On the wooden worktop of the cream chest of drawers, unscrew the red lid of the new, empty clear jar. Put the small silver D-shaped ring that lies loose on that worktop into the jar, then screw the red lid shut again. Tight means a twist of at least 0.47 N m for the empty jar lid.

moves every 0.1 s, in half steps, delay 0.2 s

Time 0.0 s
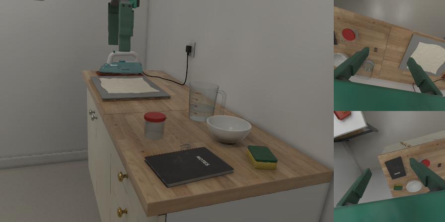C519 R475522409500600500465500594104e388480439 L463525535500600500465500594104e373487548

hold
B503498500
B510491500
B520483500
B530475500
B538468500
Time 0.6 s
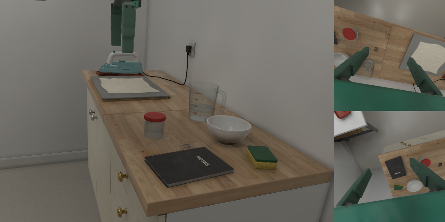C519 R478523408500600500465500594104e390480438 L466525534500600500465500594104e375487548

B543463500
B546461501
B548460501
B548460500
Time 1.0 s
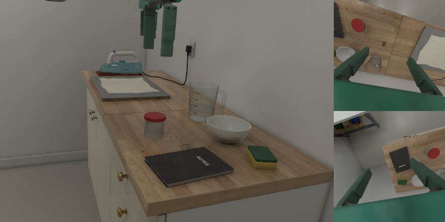C519 R499522400500600500465500594104e409480431 L487525526500600500465500594104e394487541

B543463500
B538467500
B531473500
B523481500
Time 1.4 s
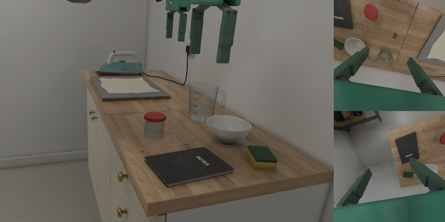C519 R524522391500600500465500594104e434480422 L512525518500600500465500594104e419487532

B512489500
hold
hold
hold
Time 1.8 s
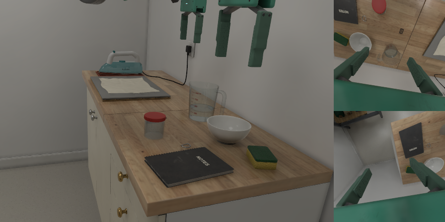C519 R535522387500600500465500594104e447480417 L523525514500600500465500594104e432487527

hold
hold
hold
L493516495502514500500
L483534489503530497500
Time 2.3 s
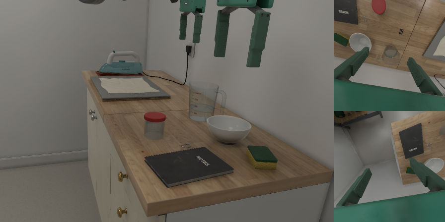C519 R534522387500600500465500594104e447480417 L522525514500600500465500594104e432487527

L471560482507550494500
L466572477508564492500
L459584474510576490500
R499502504 L456588475514584489500
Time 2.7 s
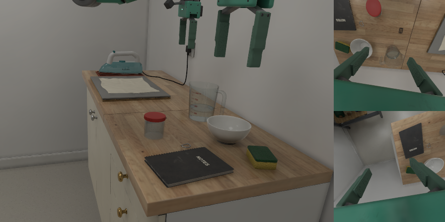C519 R534522387500600500465500594104e447480417 L519531512502600502484498599104e427491527

R496512519500498500500 L454588475515588486500
R493524541 L456580475515588484500
R489540568500496500500 L458574479516588482500
R487550587500494500500 L459570480518586482500
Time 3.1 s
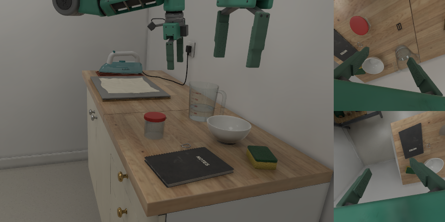C519 R534523389500600500465500593104e446481418 L511549507513599507539488591104e412499527

R485556598500492500500 L464562484520584479500
R485556600500492500500 L468554485521584475500
R484558602502492500500 L470546486525582472500
R483558598502492500500e471516508 L473538490526580470500
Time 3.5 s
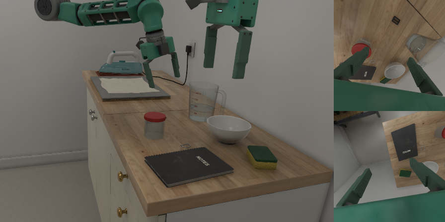C519 R531532405500600500461500592104e440486421 L502563503530595507581471551104e395505531

R483558600502492500500 L479528490529578465500
R484558602500492500500 L482522492533576462500
R486558602500492500500 L488514492534572460500
R485556600500494500500 L492506493536570457500
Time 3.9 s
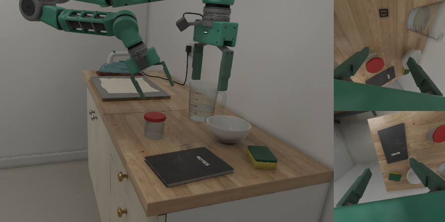C519 R528544425500600500456500590104e434490423 L497571500551586501586449493104e378506538

R483558600502494500500 L495498495539566452500
R483558598502492500500 L494494493540564450500
R483558598502492500500 L497492488542562448500
R480554597502492498500 L497494486543558445500
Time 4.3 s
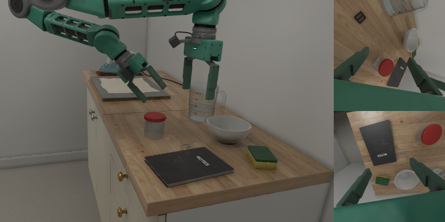C519 R525556446499600499452500588104e433494424 L495573499572568490552437442104e366504544

R469552589502494498500 L496498480543556443500
R456548577502496500500e492504502 L492506475543556445500
R442544560500496500500 L489520468542560448500
R431538548 L485538462543562452500
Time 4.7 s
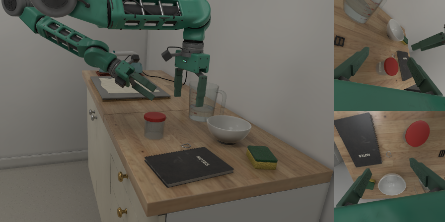C519 R520567465500600500447500585104e434497425 L494572496586544474498451413104e360503545

R424530535 L482556463536560461500
R424526527 L482564467530556471500
R439520520 L483558479521542483500
R454516512 L487544489515530493500
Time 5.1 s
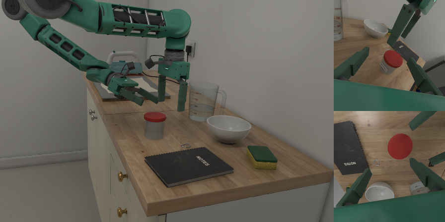C519 R507575476500600499446501584104e429498423 L491579489581527448450486415104e365507538

R475508508 L493524495508516498500
L500508498
hold
hold
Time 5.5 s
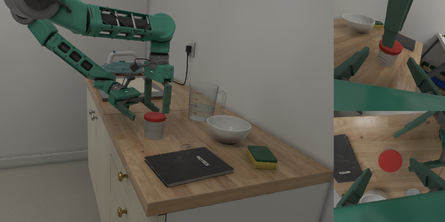C519 R497579479500600499446501584104e425498419 L489588487570527434431500428104e373509535

hold
R498512500500500500488 L513510487500500500486
R498526500 L525522474
R498536500 L537528465
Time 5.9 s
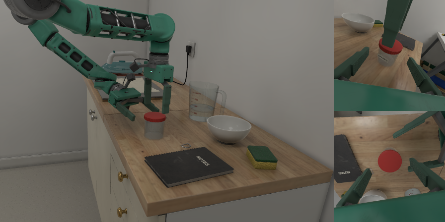C519 R497579479500600500446500584104e425498420 L489589486569528433431500428104e373509535

R498538502502500500500 L537532465
R496534501 L533530466
R498526500 L526524472
R498514500 L515514484
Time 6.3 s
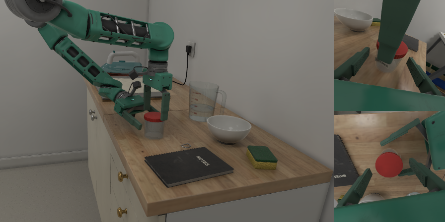C519 R496586479500600500446500584098e426500420 L496595480569527433431500428098e383511534

hold
hold
hold
hold
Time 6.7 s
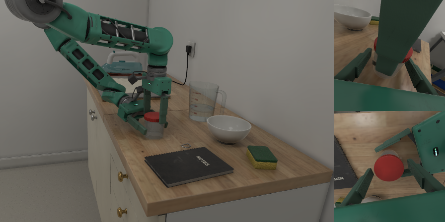C519 R496589479500600500446500584092e426500420 L498597477569528433431500428090e390511533

R502500500500500502460 L500500500500500500460
R500500500500500502460 L500500500500500500460
R500500500500500500460 L500500500500500500460
R500500500
R500500500500500500460 L500500500500500500460
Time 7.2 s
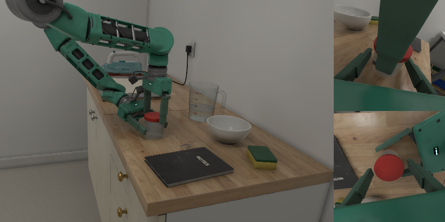C519 R496589479500600500446499584091e426500420 L498597477569528433431500428090e390511533

R500500500500500500460 L500500500500500500460
R500500500500500500490 L500500500500500500460
R500500500500500500490 L498500500500500500490
R502500502500500500490 L500500500500500500490
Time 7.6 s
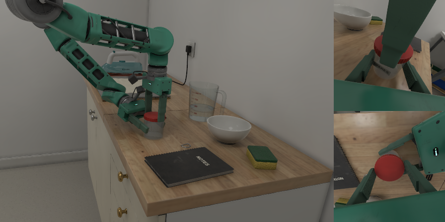C519 R496588479500600500446500584074e426500420 L499597477569528434431500428068e390511533

L500500500500500500490
hold
hold
R500500500500474500500
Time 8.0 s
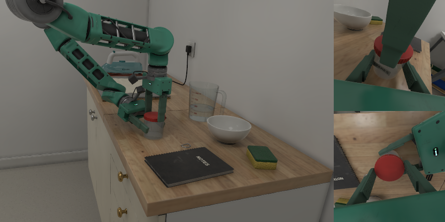C519 R496589479499600500445500584073e426500420 L499597477569528434431500428067e390511533

R500500500500426498500
R498500500500386500500
R500500500500370500500
R500500500500366500490 L499500496
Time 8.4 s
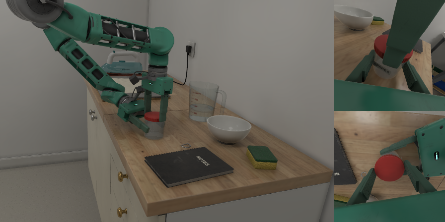C519 R496588479500600500430500571074e426500420 L499597477571528435433500426067e390511533

R500500500500368500490e500488502
R500500502502368500490
R500500502502368500500
R498500502502372500500
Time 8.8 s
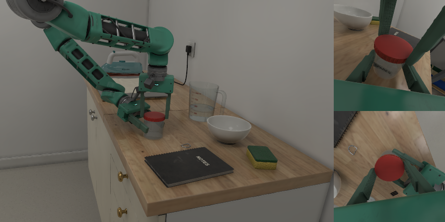C519 R496588479500600500400500491072e426499421 L498597477570528434431500427067e390511533

R498498502500374500500
R498498502500374500500
R498498500502372500500e502488502 Le502502500
R498500500502370500500
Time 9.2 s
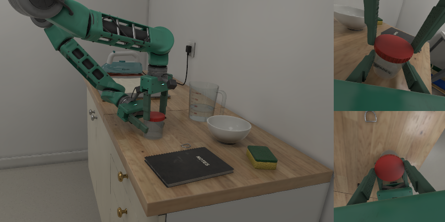C519 R496588479500600500446500416072e427498421 L498597477570528434431500428067e391511533

R498500500500374500500
R500498500500372500500
R500498500500372500500
R500500498502372500500
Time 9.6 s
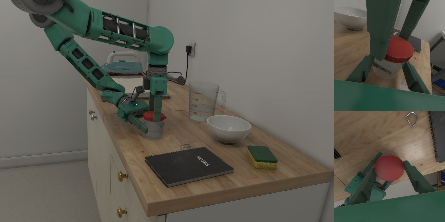C519 R496588479500600500532500405072e427496421 L498597477570528434431500428067e391511533

R498500498502374500500
R498500498500374500500e500486502 Le502502500
R500498498500374500500
R500498498500372500500 L500500502498500500500
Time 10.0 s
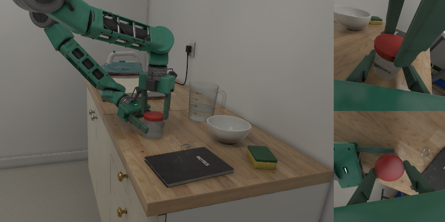C519 R496588479500600500594500466072e427495421 L498597477569528434431501428067e391511533

R500500498500372500500
R500500498500374500500
R500496500500372500500
R502494500500384500500
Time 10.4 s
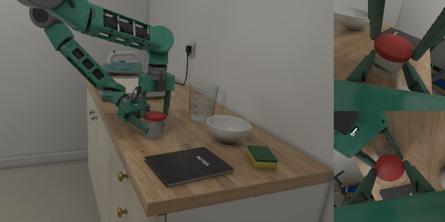C519 R496588479500600500586500552072e428492422 L499597476569528434431500428067e391511533

R500492500500404500500
R502494500500438500500
R500496500500470500500
R500498500
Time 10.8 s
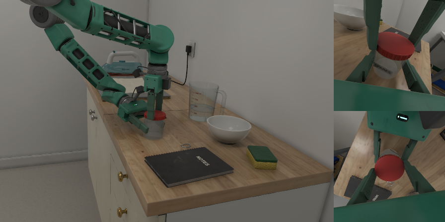C519 R496587479500600500523500597072e428491422 L498597477569528433431500428067e391511533

hold
hold
R499480496500506500500
R499464488500518500500e488482490 Le500502500
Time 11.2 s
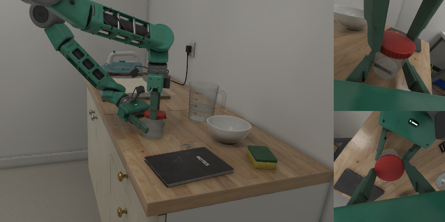C519 R496586479500600500510500600072e428491422 L498597477569528433431500428067e391511533

R496466472500544500500
R492486455500570502500
R490498445500584500500e464506477
R489500443498590500500e460522476 Le494502501
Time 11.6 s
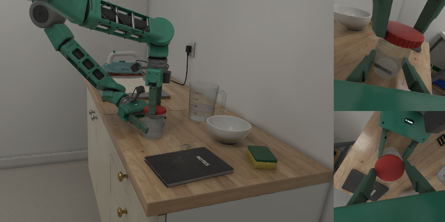C519 R495581477500600500524500597072e425488420 L499597477569528433431500428067e391511533

R489502443498590500500e458530479 Le498500500
R492506444500590500500e459530482 Le502496500
R492524444500586500500e465524489
R491546451498578500500 Le502498500
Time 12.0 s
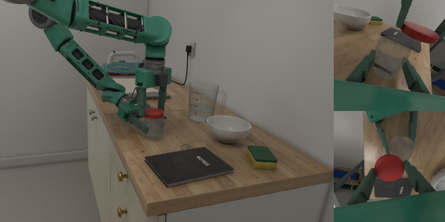C519 R493581466500600500575500566072e417492415 L498597477569528433431500428067e390512533

R493570469498550500500
R497586488500522500500
R500584498
R500570500
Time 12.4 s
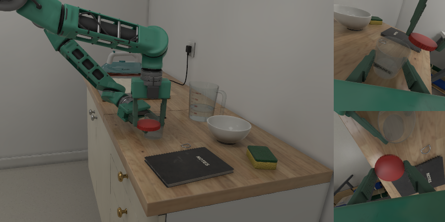C519 R492589456499600500598501519072e413495415 L498597477569528434431500428067e391511533

R500548500
R500528500
hold
hold
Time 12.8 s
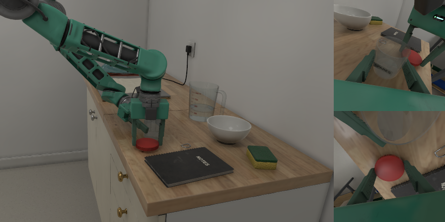C519 R492604456499600500598501518072e417499417 L498597477569528434431500428067e391511533

R498502500500502500500
hold
hold
hold
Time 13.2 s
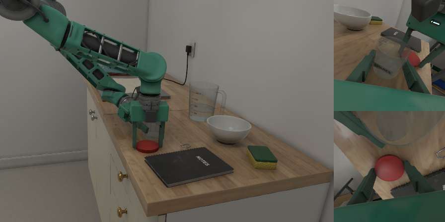C519 R492605456500600500598500517072e417499417 L498597477569528433431500428067e391511533

R500502500500500500516
hold
hold
hold
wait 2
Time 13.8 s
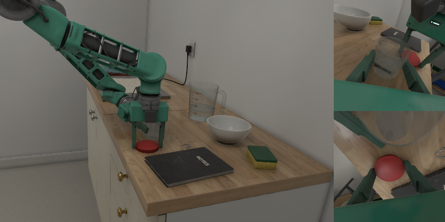C519 R492605456500600500599500517077e417499417 L498597477569528433431500428067e391511533

hold
hold
R500488500
R500468500
R517456504
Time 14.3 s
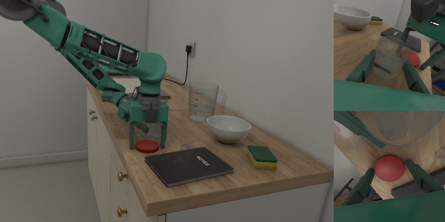C519 R492605456500600500599500517088e417500417 L498597477569528433431500428067e391511533

R547460510
R582472517
R601488521
R605496520
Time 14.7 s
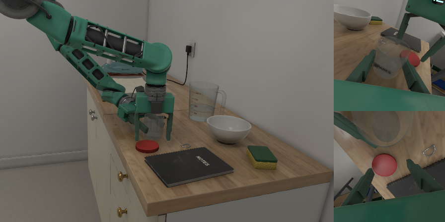C519 R498598457500600500599500517088e418499417 L498597477569527433431500428067e391511533

R601500521
R582502517
R558506512
R528508506
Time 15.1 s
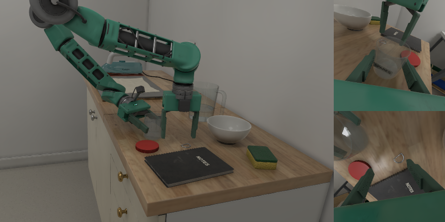C519 R518597461500600500599500517088e435501425 L498597477569528434431500428067e391511533

R511506502
hold
hold
hold
